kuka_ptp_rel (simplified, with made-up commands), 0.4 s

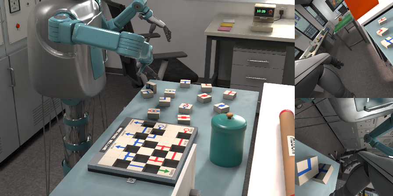R joints 89 20 -112 109 77 -16 -54, 362 96 93, 48 44 -76, -68 74 0, 82, tips 15 -2 124, 21 95 125, 4 95 125. L joints -1 50 27 135 47 -101 31, 361 421 182, 0 0 -100, -97 -26 0, 96, tips 15 12 123, 21 -106 124, 4 -106 125. Torso joints 433. Base. Camera 579 -1830 789, -11 91 -39, 99 12 1

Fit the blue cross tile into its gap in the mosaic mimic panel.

R: PTP_REL {A1 -8.34, A2 3.81, A3 8.18, A4 -3.47, A5 23.70, A6 -7.32, A7 -37.58}
R: GRIP(82.1)
L: PTP_REL {A1 0.00, A2 0.02, A3 0.25, A4 -0.06, A5 0.18, A6 -0.05, A7 -0.12}
SET_torso({t1 -0.9})
